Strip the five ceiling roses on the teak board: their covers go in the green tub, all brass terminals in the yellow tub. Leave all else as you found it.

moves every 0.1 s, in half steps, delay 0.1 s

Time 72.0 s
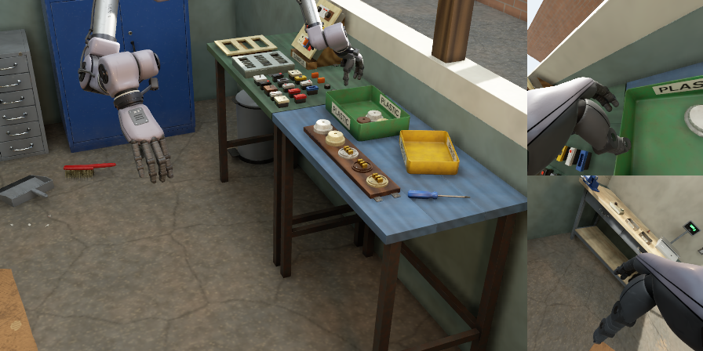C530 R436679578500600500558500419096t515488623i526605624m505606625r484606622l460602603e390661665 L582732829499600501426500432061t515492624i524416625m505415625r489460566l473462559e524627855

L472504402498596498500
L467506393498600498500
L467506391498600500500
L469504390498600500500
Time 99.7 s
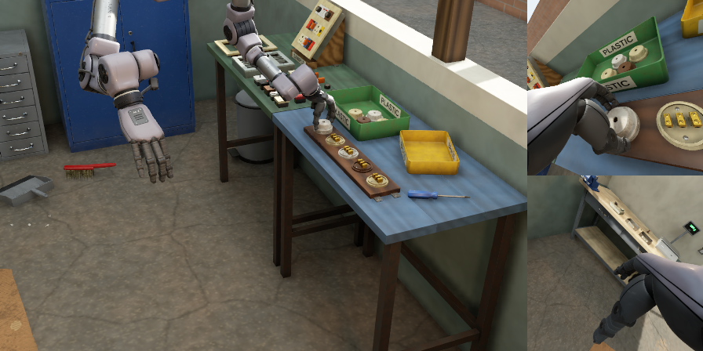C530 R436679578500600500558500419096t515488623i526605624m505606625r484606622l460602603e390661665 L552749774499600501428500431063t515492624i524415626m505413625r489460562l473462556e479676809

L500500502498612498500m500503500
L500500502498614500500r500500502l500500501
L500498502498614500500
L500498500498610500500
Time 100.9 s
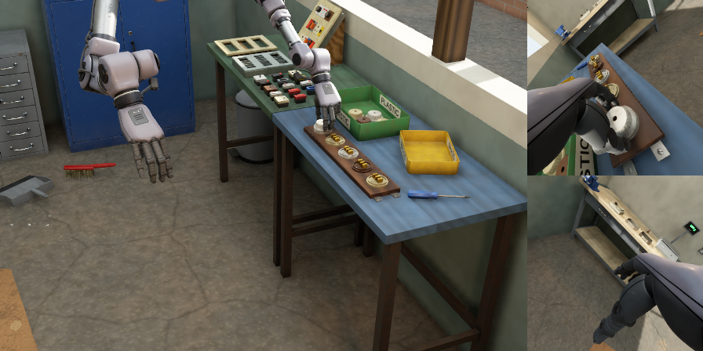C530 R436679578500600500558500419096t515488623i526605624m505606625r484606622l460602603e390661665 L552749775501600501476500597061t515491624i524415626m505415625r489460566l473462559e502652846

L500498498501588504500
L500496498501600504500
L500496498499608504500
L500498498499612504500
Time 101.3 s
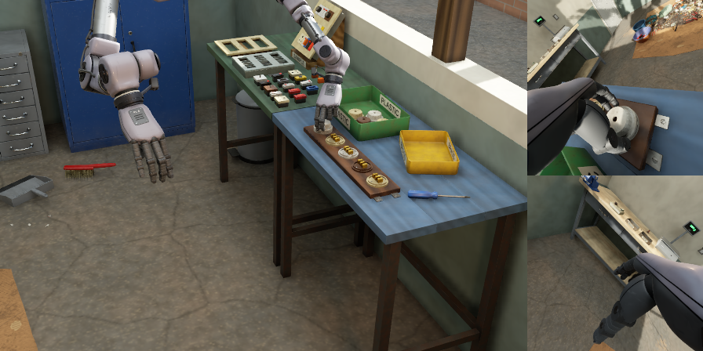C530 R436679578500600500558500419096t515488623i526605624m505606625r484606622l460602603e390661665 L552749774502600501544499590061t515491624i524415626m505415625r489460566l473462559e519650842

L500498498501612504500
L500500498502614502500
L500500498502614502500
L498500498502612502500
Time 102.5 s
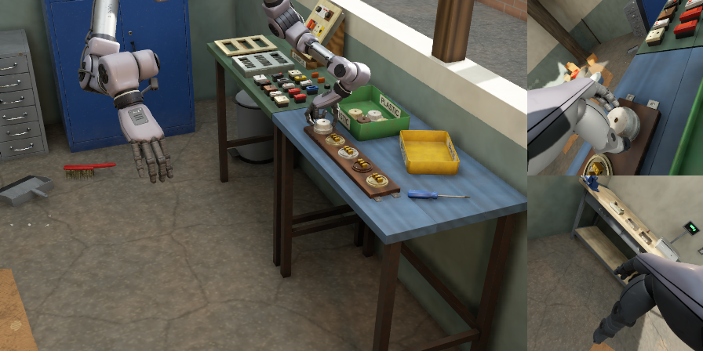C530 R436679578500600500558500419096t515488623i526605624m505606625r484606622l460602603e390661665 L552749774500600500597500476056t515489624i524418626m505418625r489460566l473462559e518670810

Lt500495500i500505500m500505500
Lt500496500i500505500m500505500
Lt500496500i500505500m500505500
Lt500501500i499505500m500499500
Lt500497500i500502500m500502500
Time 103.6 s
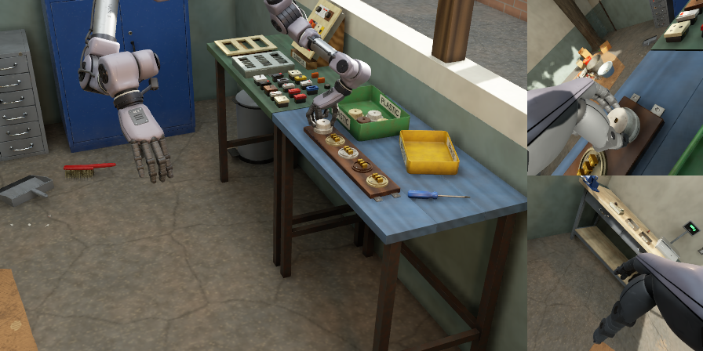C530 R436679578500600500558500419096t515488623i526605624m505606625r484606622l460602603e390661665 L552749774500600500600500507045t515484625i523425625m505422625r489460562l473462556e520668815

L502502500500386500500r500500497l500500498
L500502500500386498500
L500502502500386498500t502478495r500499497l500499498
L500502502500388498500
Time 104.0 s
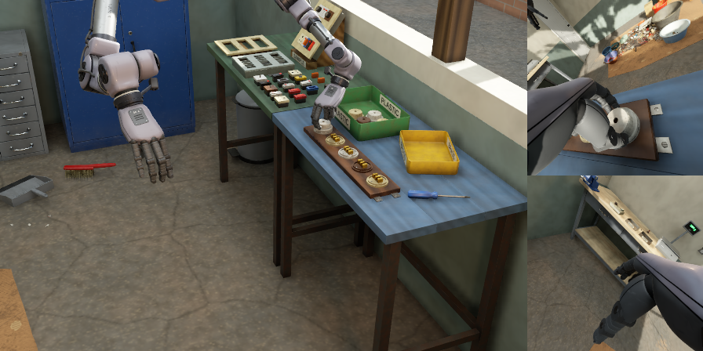C530 R436679578500600500558500419096t515488623i526605624m505606625r484606622l460602603e390661665 L552748774500600501561500579045t515484625i523425625m505422625r489460559l473462554e523655834

L500504502500394498500
L501504504500406498500r500499499l500499499
L500502502502416498500
L500502502502420498500
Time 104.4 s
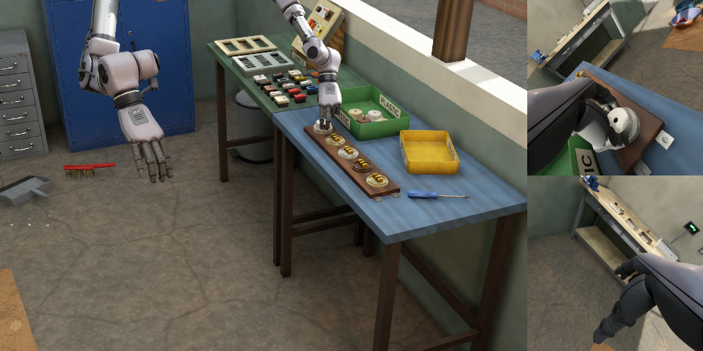C530 R436679578500600500558500419096t515488623i526605624m505606625r484606622l460602603e390661665 L552748774499600500484500599045t515484624i523425625m505422625r488458556l472461552e509650846

L500502502502424498500
L498502502502424500500
L498502502502424500500
L498502502502424500500
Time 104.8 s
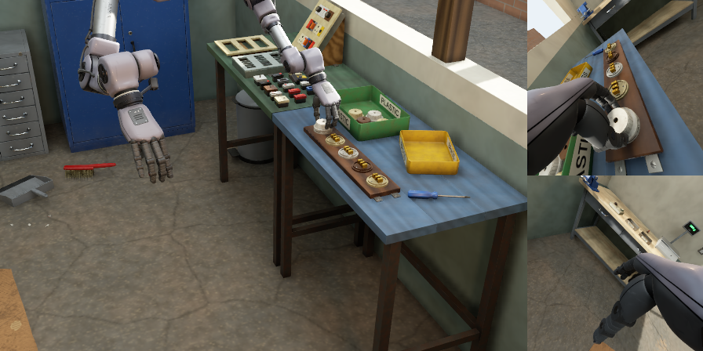C530 R436679578500600500558500419096t515488623i526605624m505606625r484606622l460602603e390661665 L552748774499600499439500579045t515483624i523424625m505422626r488458556l472461552e494655844

L498502500502422500500
L498504500502410500500
L498504502502400500500r500499500l500499499
L498504502502388500500
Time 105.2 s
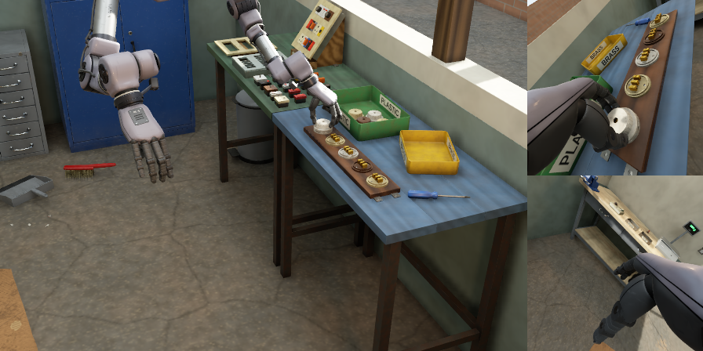C530 R436679578500600500558500419096t515488623i526605624m505606625r484606622l460602603e390661665 L552748774500600499404500529045t514484624i523425625m505422625r488458556l472461552e481662837

L498504500502386502500
L498504500502384502500
L498504500502386502500
L498504500500388502500
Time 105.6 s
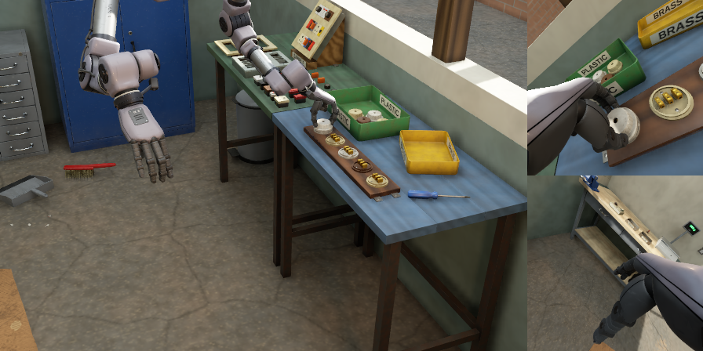C530 R436679578500600500558500419096t515488623i526605624m505606625r484606622l460602603e390661665 L552748774501600500420501440045t514484624i523425625m505422625r488457556l472460551e476674814

L498504500500386502500
L498504498501388504500
L498504498501390504500
L498498498500418502500
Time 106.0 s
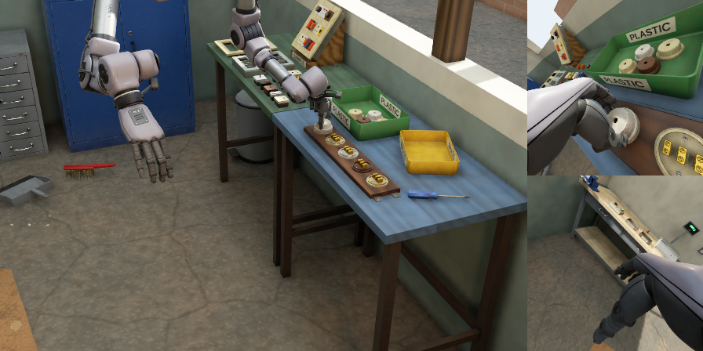C530 R436679578500600500558500419096t515488623i526605624m505606625r484606622l460602603e390661665 L552748774501600500480500402045t514484624i523425625m505422625r488457556l472460551e485678802

L496492499500464502500
L498490498
L500494500
hold
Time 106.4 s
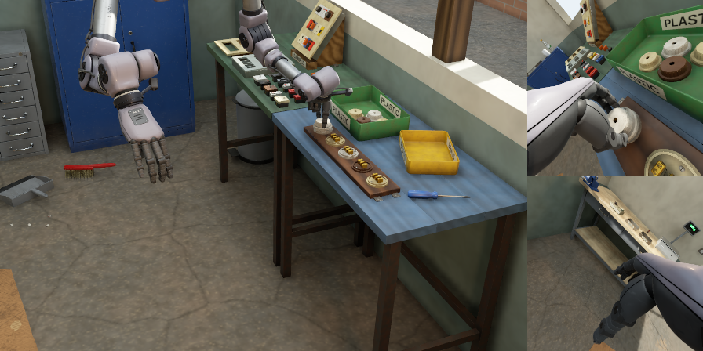C530 R436679578500600500558500419096t515488623i526605624m505606625r484606622l460602603e390661665 L552747774500600500506500400044t514483624i523424625m505424625r488457556l472460551e493679799

hold
L500486500
L500468500500506500500
L503450503500524500500t504478496i499511498
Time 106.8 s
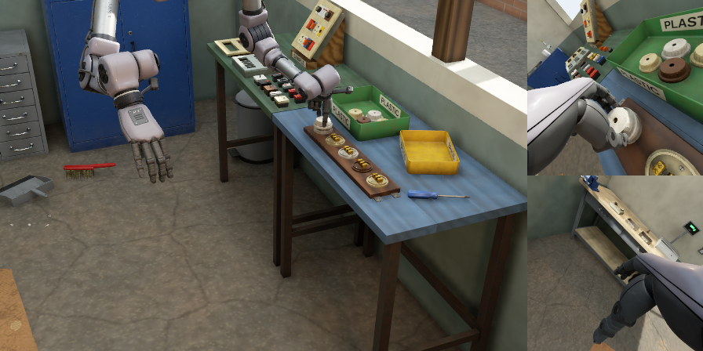C530 R436679578500600500558500419096t515488623i526605624m505606625r484606622l460602603e390661665 L552745774500600500506500400044t514483624i523424625m505424625r488457556l472460551e493679799

L509440510500538500500
L531448536500536500500
L559464562500524500500
L580480582500512500500
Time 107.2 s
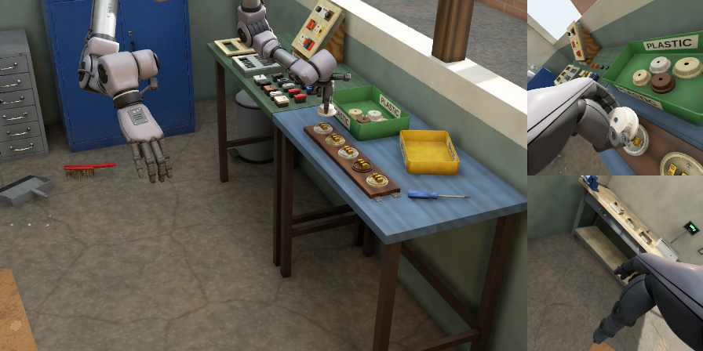C530 R436679577500600500558500419096t515488623i526605624m505606625r484606622l460602603e390661665 L556734779500600500483500402044t516484624i523424625m505424625r488457556l472460551e492677808

L584492588t501478496m500510497
L586498591
L586500591
L586500591
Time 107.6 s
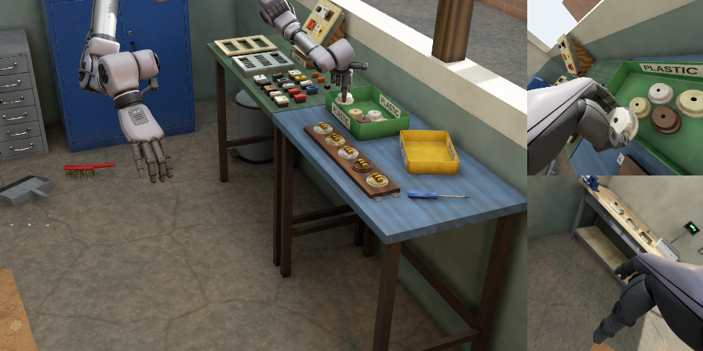C530 R436679578500600500558500419096t515488623i526605624m505606625r484606622l460602603e390661665 L575732798500600500479500402044t516484624i523424625m505424625r488457556l472460551e510665827

L584500590
L581512584
L573530576
L544558548
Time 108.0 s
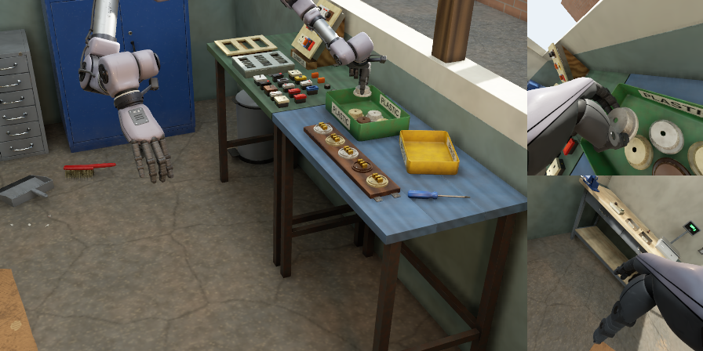C530 R436679578500600500558500419096t515488623i526605624m505606625r484606622l460602603e390661665 L593734818500600500480500402044t516484624i523424625m505424625r488457556l472460551e525652836

L514578517
L498580500
L497564495
L497542497t500478495
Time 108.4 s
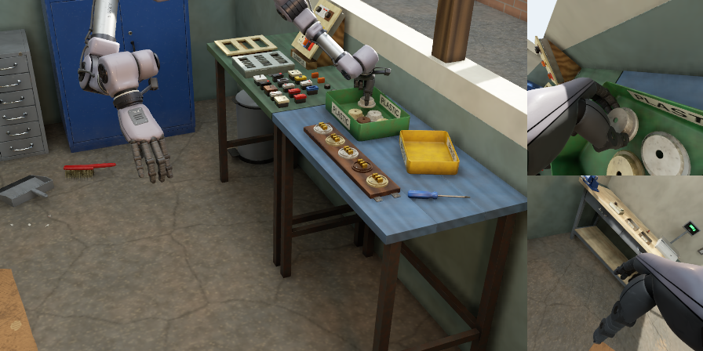C530 R436679578500600500558500419096t515488623i526605624m505606625r484606622l460602603e390661665 L597749822499600499480499402044t516484624i523424625m505424625r488457556l472460551e525660825

L497528497
hold
hold
hold
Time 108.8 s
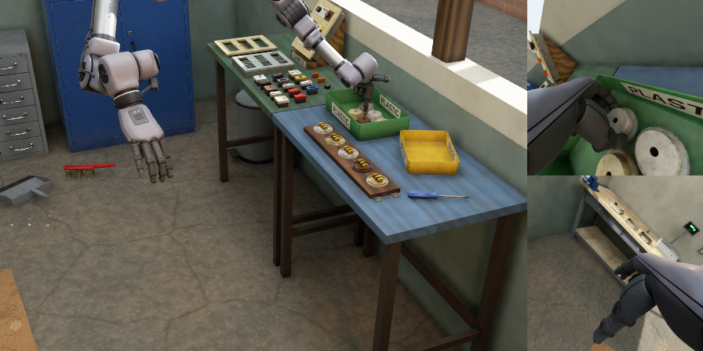C530 R436679578500600500558500419096t515488623i526605624m505606625r484606622l460602603e390661665 L597754822500600500480500402044t514483624i523425625m505424625r488457556l472460551e524664819

hold
Lt501489499i500506500m500505499
Lt501500500i500501500m500501500
L500502500500498500500t500501500i500499500m500499500
hold
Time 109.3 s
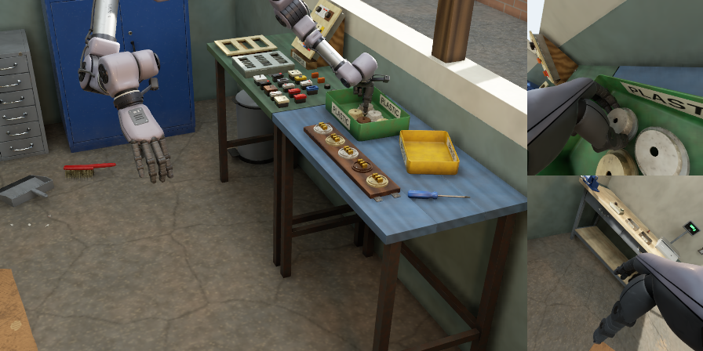C530 R436679578500600500558500419096t515488623i526605624m505606625r484606622l460602603e390661665 L597754822500600500480500402046t514485624i523424626m505424625r488457556l472460551e524664819

Lt500499500i500499500m500498500
L498498500500498500500t500501500i500499500m500498500
L500488500t500504500i501495500m500494500
L500476500t500507500i501493500m500492500r500502504l500501504
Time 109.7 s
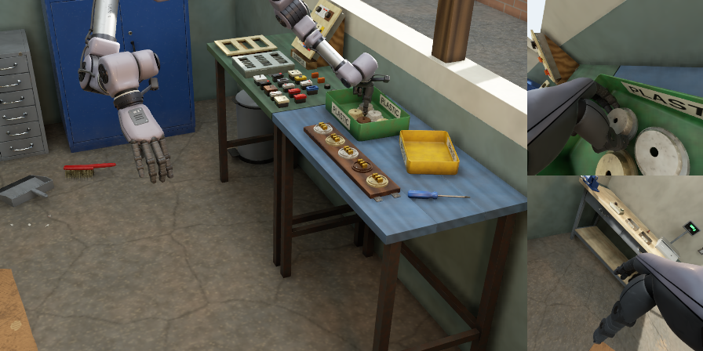C530 R436679578500600500558500419096t515488623i526605624m505606625r484606622l460602603e390661665 L597753822500600500481500402051t514487624i523421626m505420625r488457556l472460551e524664819

L500460500t501505500m500495500r500503506l501503505
L500446500t501502500r500503507l501502506
L498430500500506500500r500501505l500501504
L488422494500514500500r500500504l500500503
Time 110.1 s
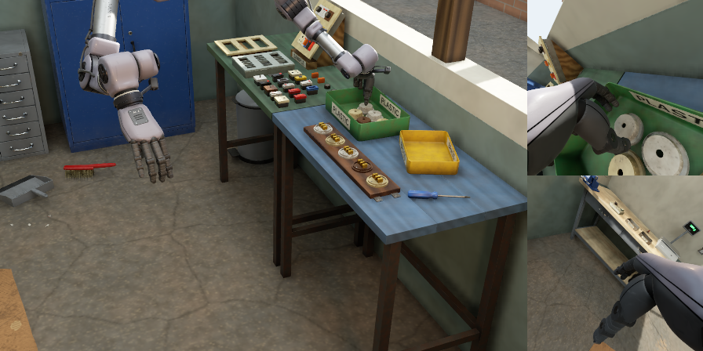C530 R436679578500600500558500419096t515488623i526605624m505606625r484606622l460602603e390661665 L597744822501600500481500402061t515492624i524416626m505415625r489460563l473462557e525659826

L454438480500532502500l500500502
L419462461500548502500
L395484452500542502500
L392496451498526502500
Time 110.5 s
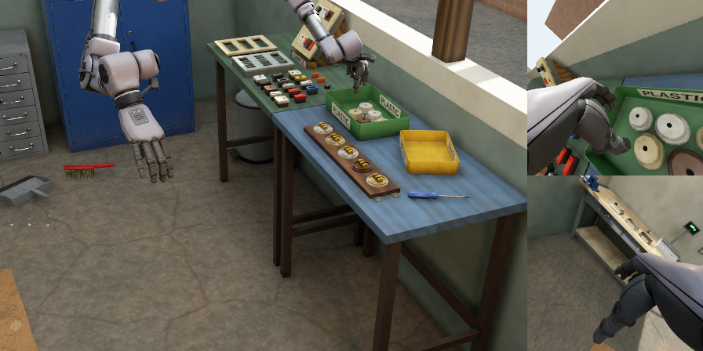C530 R436679578500600500558500419096t515488623i526605624m505606625r484606622l460602603e390661665 L585732816501600501456501410061t515492624i524416626m505415625r489460566l473462559e522647843

L396500450498520500500
L394502450498522500500
L390504451500520500500
L397502452500518500500
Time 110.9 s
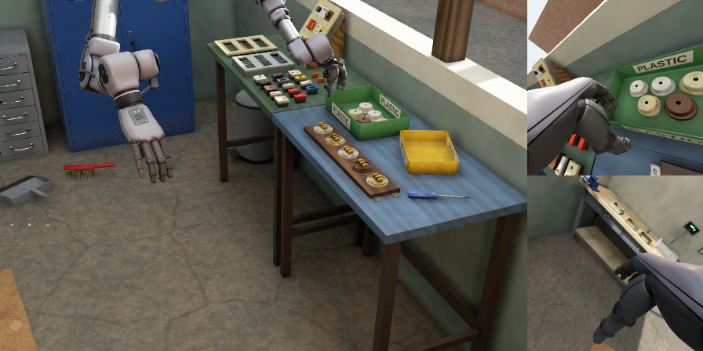C530 R436679578500600500558500419096t515488623i526605624m505606625r484606622l460602603e390661665 L562732806500600500442501418061t515492624i524416626m505415625r489460566l473462559e503653845

L408502455498518500500
L422502462498518500500
L434502470500518500500
L449500475500516500500
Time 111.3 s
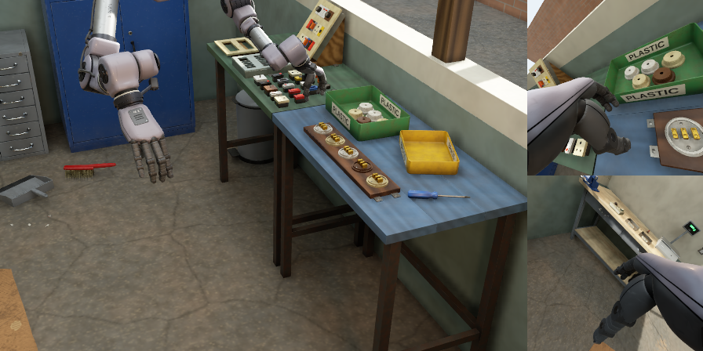C530 R436679578500600500558500419096t515488623i526605624m505606625r484606622l460602603e390661665 L543732797501600500432500427061t515492624i524416626m505415625r489460566l473462559e476660838

L470500486
hold
hold
hold
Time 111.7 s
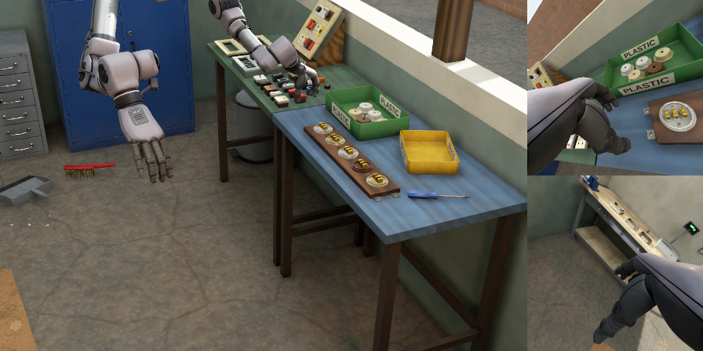C530 R436679578500600500558500419096t515488623i526605624m505606625r484606622l460602603e390661665 L538732794501600500428501431061t515492624i524416626m505415625r489460566l473462559e465661834

hold
Lt500502500i500497500m500505499
Lt500508501i501490501m500521490
Lt500515500i501484500m500534472
Lt500517499i501484499m500532458
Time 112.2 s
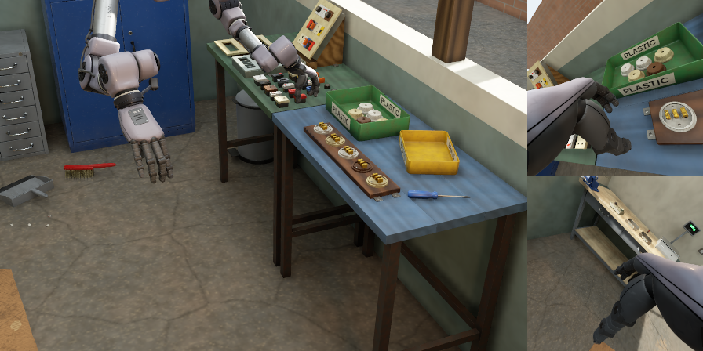C530 R436679578500600500558500419096t515488623i526605624m505606625r484606622l460602603e390661665 L538732794500600500428500430063t515497625i525408626m505431618r489460566l473462559e466661834

Lt500512498m500518467
L500500500500502500500m500506483
Lm500502493
Lm500500495
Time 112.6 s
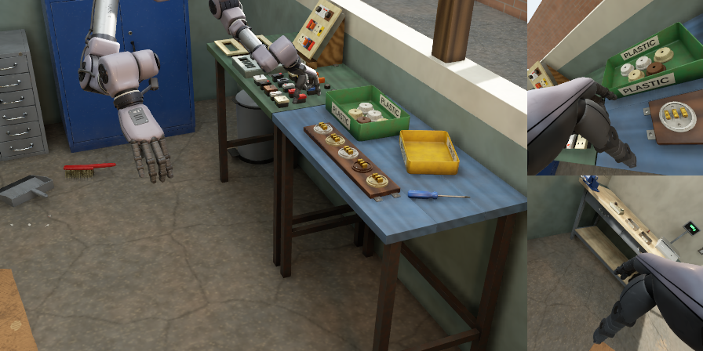C530 R436679578500600500558500419096t515488623i526605624m505606625r484606622l460602603e390661665 L538732794500600500428500431070t515512623i526397625m505456580r489460566l473462559e466661834

Lm500500496 B500500499
B500504489
B501510472
B501515455
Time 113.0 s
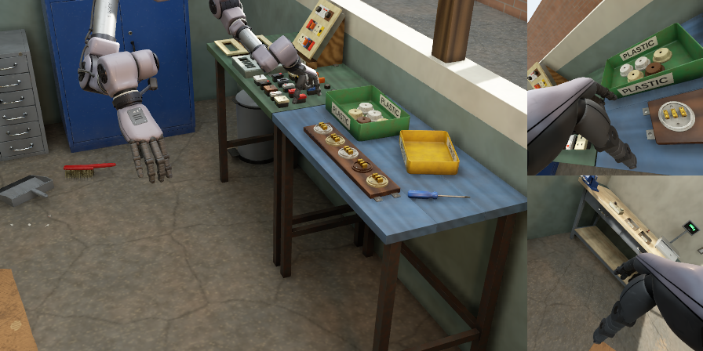C530 R434679578500600500557500418096t515488623i526605624m505606625r484606622l460602603e390661666 L538732793500600500427500432070t515512623i526397625m505457575r489460566l473462559e467661834

B501518447
B501517450
B501513462
B501507479
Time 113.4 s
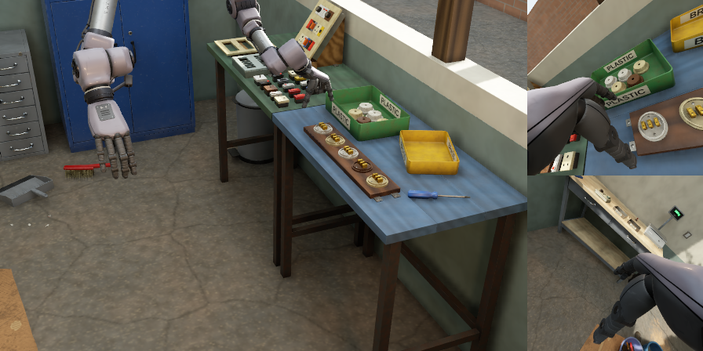C530 R415679584500600500545500411096t515488623i526605624m505606625r484606622l460602603e383661677 L548732782501600500418501443070t515512623i526397625m505457574r489460566l473462559e483661832

hold
hold
hold
hold
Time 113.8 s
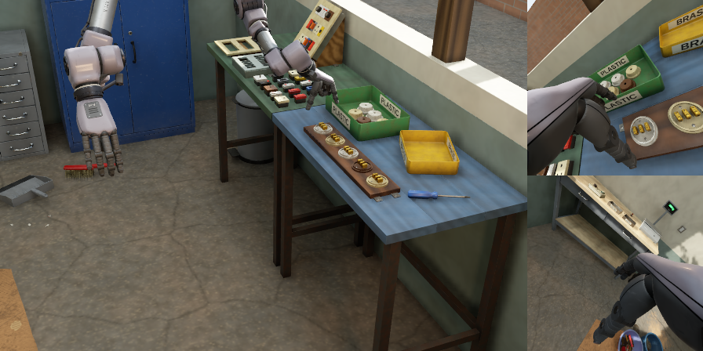C530 R410679585500600500542500409096t515488623i526605624m505606625r484606622l460602603e381661680 L551732779500600500416500446070t515512623i526397625m505457574r489460566l473462559e487661831

hold
L500486500i500501500
L497472499t501496501i500504500
L497470499t500493501i499506500
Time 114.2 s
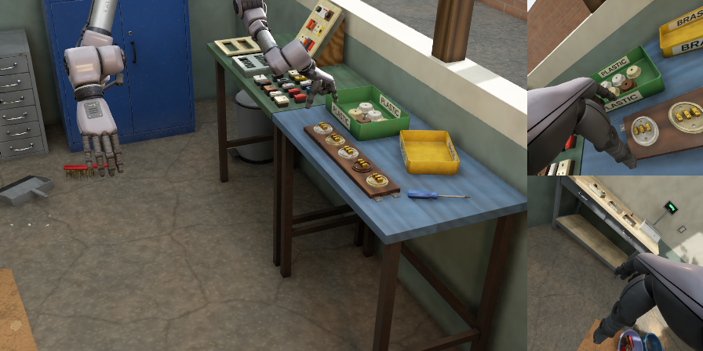C530 R410679585500600500542500409096t515488623i526605624m505606625r484606622l460602603e381661680 L550730779501600500416501446069t515512623i525400626m505457574r489460566l473462559e487660832

L497478499t500490501i499506499
L500488500t500490501i500506499
Lt500490498i499506497
Lt500489492i499508492
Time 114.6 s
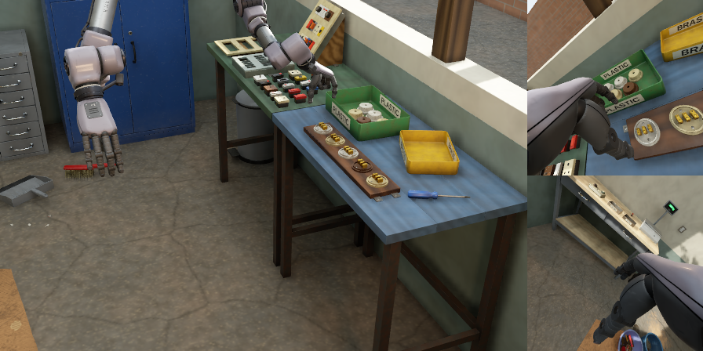C530 R410679585500600500542500409096t515488623i526605624m505606625r484606622l460602603e381661680 L550726778501600500416500446052t515500625i525409626m505457574r489460566l473462559e487659833

Lt500489488i499509489
Lt500490487i499509487
Lt500491491i499509491
Lt500490496i499509496
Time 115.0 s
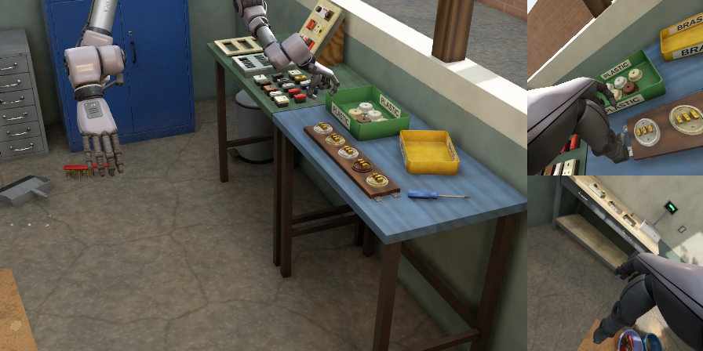C530 R410679585500600500542500409096t515488623i526605624m505606625r484606622l460602603e381661680 L550726778501600500416500446028t515484610i524424611m505457574r489460566l473462559e487659833

Lt500490498i499510499
R500502500 L500502500t500494500i499505500
R500512500e500512500 L500510500t500498500i499505500e503512501
R500528500e500528500 L500526500e503528501
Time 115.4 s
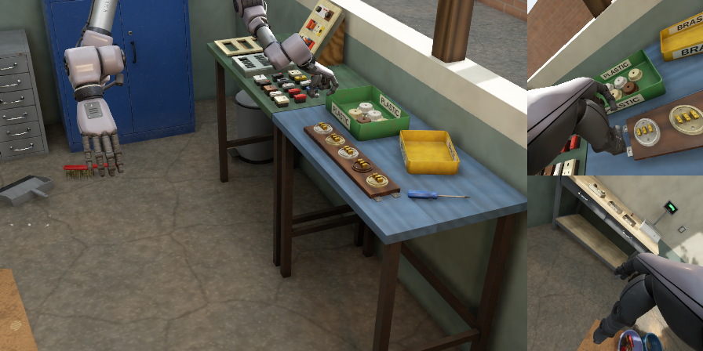C530 R410680585500600500542500409096t515488623i526605624m505606625r484606622l460602603e381661680 L550726778500600500416500446015t515475609i523432610m505457574r489460566l473462559e487659833

R500542500e500540500 L500542500t500500499e502540499
R500550500e501544502 L498552501t500498500e501544497
R500550500e500546504 L500552500t500501500e499544498
R500548500e501544502 L500546500t501498499i500504498m500500498r500500499l500500499e502544499
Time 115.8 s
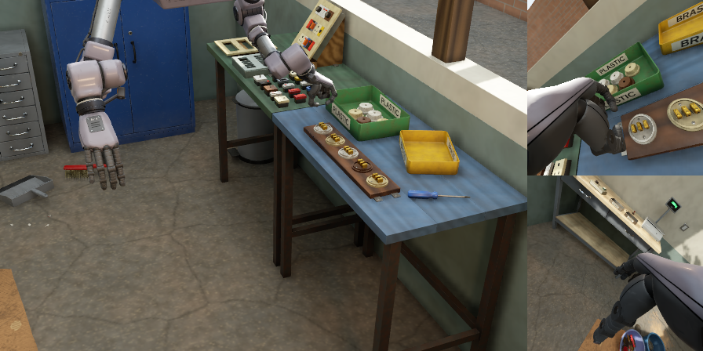C530 R410690585500600500542500409096t515488623i526605624m505606625r484606622l460602603e382668680 L550736778500600500416500446013t515474608i523435610m505457574r489460566l473462559e487667833

R500540500e500540500 L500538500t500498500i500499500m500499500r500500501l500500501e503540501
R500538500e500540500 L500538500t500498500i500499500r500500501l500500501e501540502
R500538500e499542498 L500538500m500500501e501540502
R500530500e498540496 L500530500e502540504
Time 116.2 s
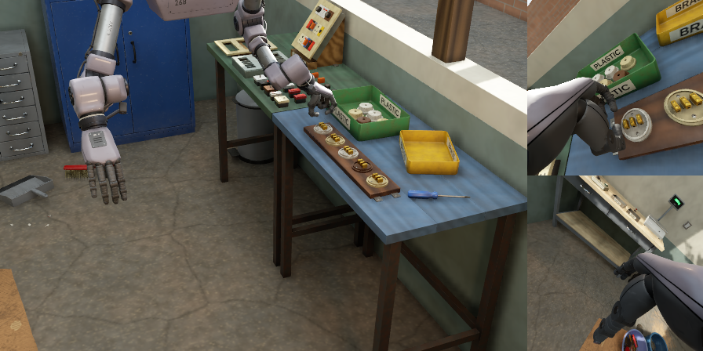C530 R410699585500600500542500409096t515488623i526605624m505606625r484606622l460602603e382678681 L550745778500600500416500446012t516473608i523435609m505456574r489460567l473462560e487676833

R500514500e498524496 L500516500e502526504
hold
hold
hold
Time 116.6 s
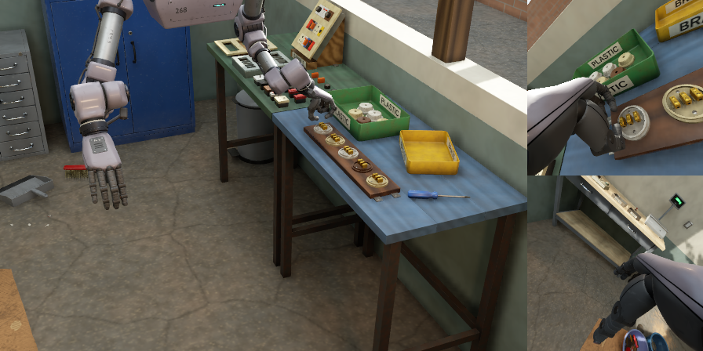C530 R410701585500600500542500409096t515488623i526605624m505606625r484606622l460602603e381683680 L550748779500600500416500446012t516472608i523435609m505456574r489460567l473462560e487682833

hold
hold
L500504500
L500508500
L500512500
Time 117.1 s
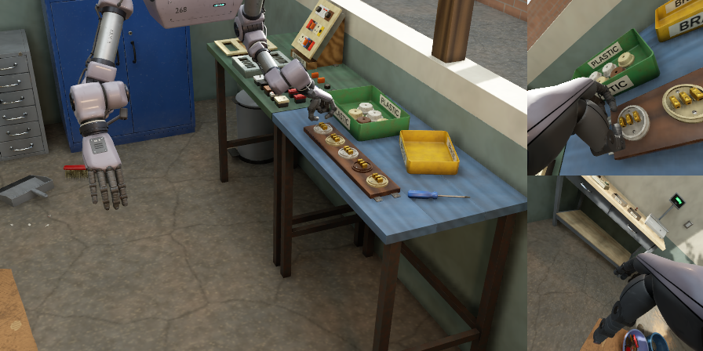C530 R410701585500600500542500409096t515488623i526605624m505606625r484606622l460602603e381683680 L550748779500600500416500446012t516472608i523435609m505456574r489460567l473462560e487682833

L500512500
L500512500
L500510500
L500510500
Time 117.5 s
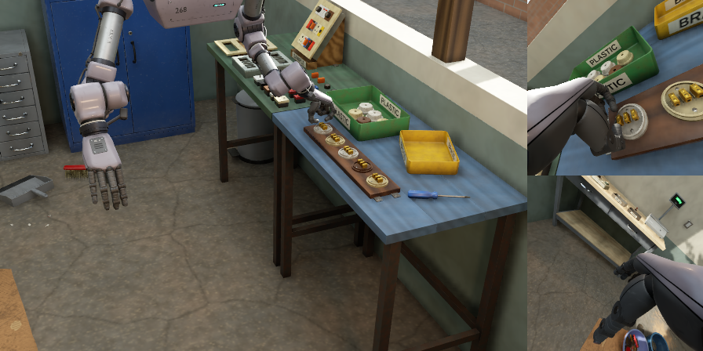C530 R410701585500600500542500409096t515488623i526605624m505606625r484606622l460602603e381683680 L550751778500600500416500446012t516472608i523435609m505456574r489460567l473462560e487682832

L500512500
L500512500
L500510500
L500510500
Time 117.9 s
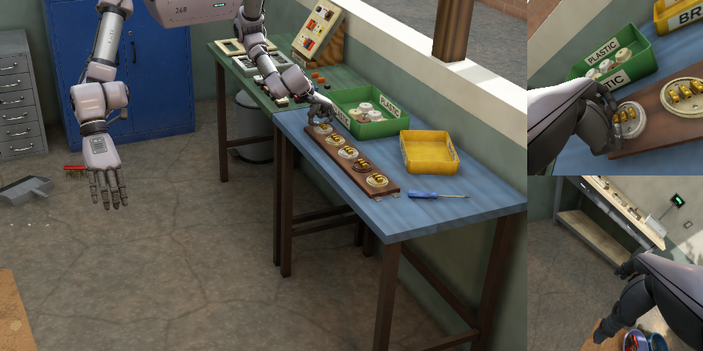C530 R410701585500600500542500409096t515488623i526605624m505606625r484606622l460602603e381683680 L550753779500600500416500446012t516472608i523435609m505456574r489460567l473462560e487683832

L500512500
L500512500
L498498501i500499501
L498498501
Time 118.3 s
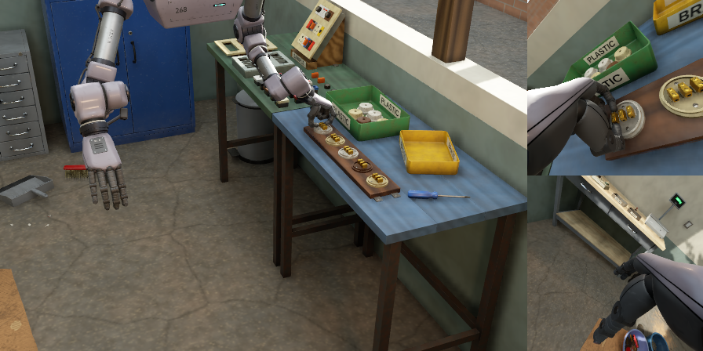C530 R410701585500600500542500409096t515488623i526605624m505606625r484606622l460602603e381683680 L551755778501600500416501446011t515472607i523436608m505456574r489460567l473462560e487683831

hold
hold
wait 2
L500498500
L500496500
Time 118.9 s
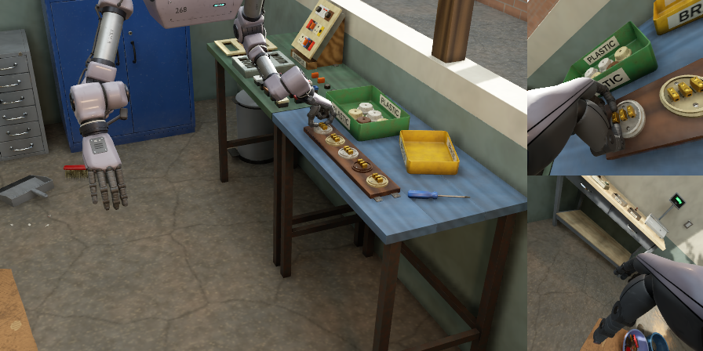C530 R410701585500600500542500409096t515488623i526605624m505606625r484606622l460602603e381683680 L550754779501600500416501446012t515472608i523435609m505456574r489460567l473462560e487683831

hold
hold
hold
L500504500t500496500i500504500
L500508500t500495500i500505500
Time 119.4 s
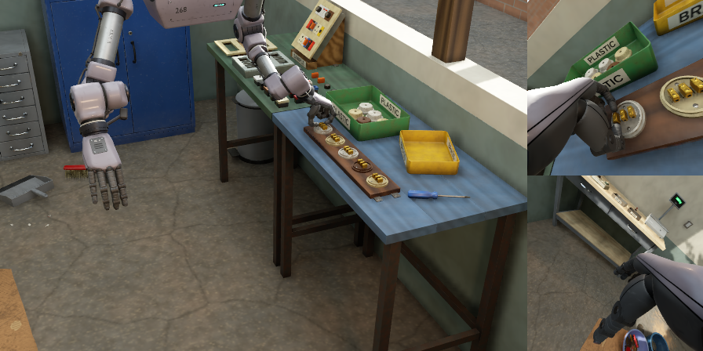C530 R410701585500600500542500409096t515488623i526605624m505606625r484606622l460602603e381683680 L550754779500600500416500446012t515472608i523435610m505456574r489460567l473462560e487683831

L500508500i500505500
Lt500500501i500505500
Lt500503500i499504500
L500506500t500502500i500500499r500500499
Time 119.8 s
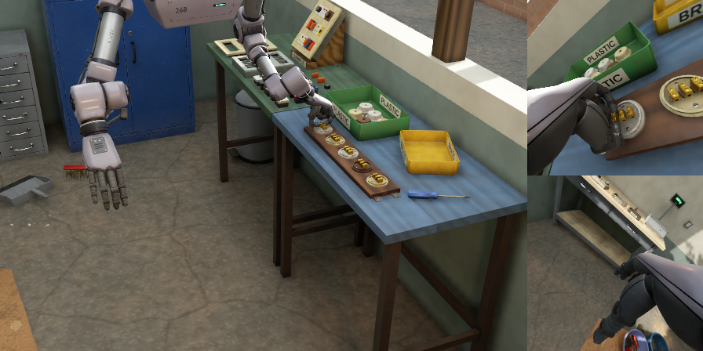C530 R410701585500600500542500409096t515488623i526605624m505606625r484606622l460602603e381683680 L550755779501600500416501446005t515469608i522440610m505456574r489460567l473462560e487683831

Lt501493497i499507495m500500498r500500498l500500498
Lt502484493i499514491m500500497r500500497
Lt503479490i498519488m500500497r500500497l500500497
Lt503480491m500500497r500500497
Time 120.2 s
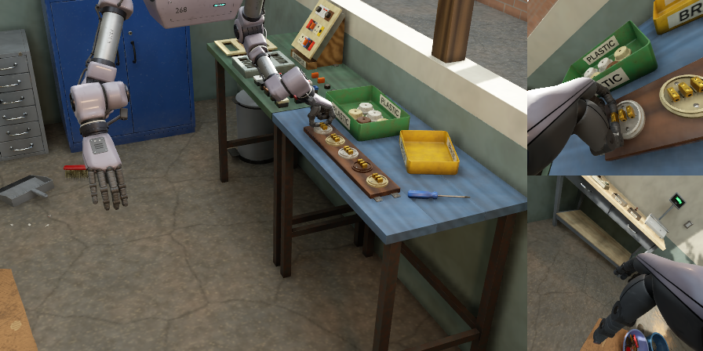C530 R410702585500600500542500409096t515488623i526605624m505606625r484606622l460602603e381683680 L551755779501600500416501446004t515468607i522441608m505456572r489460564l473462558e487683831

L497498499t503479490i498520488m500500497r500500497l500500498
L497494499t504479490m500500497r500500497l500500498
L498490501i499520486m500500497r500500497l500500498
L498484501
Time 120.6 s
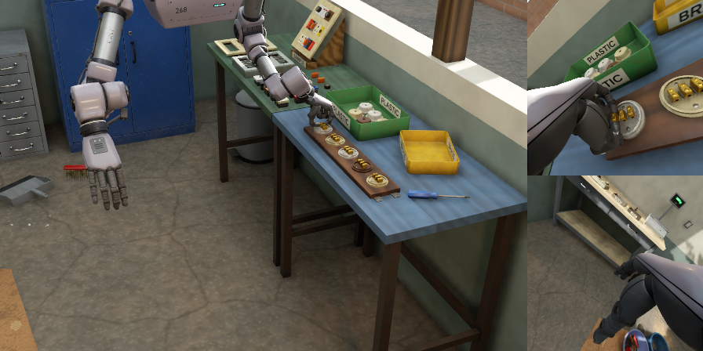C530 R410702585500600500542500409096t515488623i526605624m505606625r484606622l460602603e381683680 L550754779501600500416501446003t515467608i522441610m505456568r489460560l473462555e487683831

L500472500500506500500t504480488i499521484m500500497r500499497l500499498
L502458499500512500500
L507452497501514502500m500500497l500499498
L518446486498514501500m500499498r500499499l500499498
